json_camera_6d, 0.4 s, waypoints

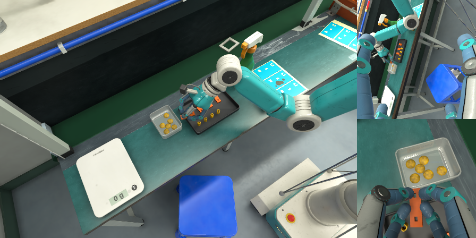R 25 -19 700, -54 55 63, 37 -52 77, 17, tips 0 -14 121, 13 0 122, 0 16 123, -20 0 123. L 398 324 240, -7 -55 83, 98 10 15, 126, tips 0 73 123, 73 0 123, 0 -73 123, -73 0 123. Camera 683, -6 -48 -88
{"right": {"position": [0.025, -0.019, 0.700], "rotation": [-0.754, -0.652, -0.081, 0.369, -0.522, 0.769], "gripper": 0.017, "thumb": [0.000, -0.014, 0.121], "index": [0.013, 0.000, 0.122], "middle": [0.000, 0.016, 0.123], "ring": [-0.020, 0.000, 0.123]}, "left": {"position": [0.398, 0.324, 0.240], "rotation": [0.165, -0.832, -0.530, 0.984, 0.101, 0.149], "gripper": 0.126, "thumb": [0.000, 0.073, 0.123], "index": [0.073, 0.000, 0.123], "middle": [0.000, -0.073, 0.123], "ring": [-0.073, 0.000, 0.123]}}

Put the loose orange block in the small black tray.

{"right": {"position": [0.029, -0.051, 0.726], "rotation": [-0.569, -0.822, 0.001, 0.604, -0.417, 0.680], "gripper": 0.002, "thumb": [0.000, -0.014, 0.122], "index": [0.013, 0.000, 0.121], "middle": [0.000, 0.012, 0.121], "ring": [-0.016, 0.000, 0.121]}, "left": {"position": [0.398, 0.324, 0.240], "rotation": [0.166, -0.832, -0.530, 0.984, 0.101, 0.149], "gripper": 0.126, "thumb": [0.000, 0.073, 0.123], "index": [0.073, 0.000, 0.123], "middle": [0.000, -0.073, 0.123], "ring": [-0.073, 0.000, 0.123]}}
